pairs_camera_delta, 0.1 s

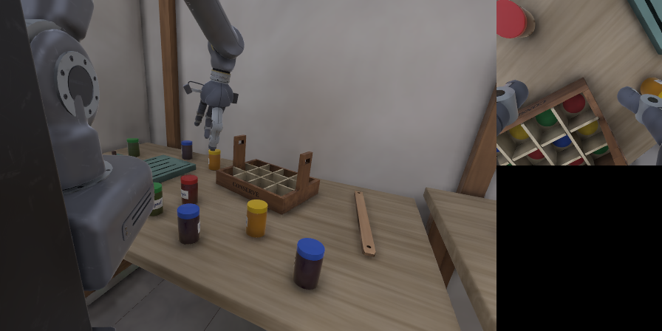R -125 -94 799, -22 91 36, -29 -41 87, 92, tips 0 -65 176, 30 122 159, 0 50 178, -30 120 161. Base. Camera 364, 5 -94 -33

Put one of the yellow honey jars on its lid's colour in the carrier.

position x=-52 y=+0 z=+8 rotation rx=-0.6 ry=+3.2 rz=+2.8 grip=-12 thumb thumb_x=+0 thumb_y=+9 thumb_z=+0 index index_x=+0 index_y=+2 index_z=-2 middle middle_x=+0 middle_y=-5 middle_z=+0 ring ring_x=+0 ring_y=+4 ring_z=-4 | base forward=+0 left=+0 turn_left=+0.0
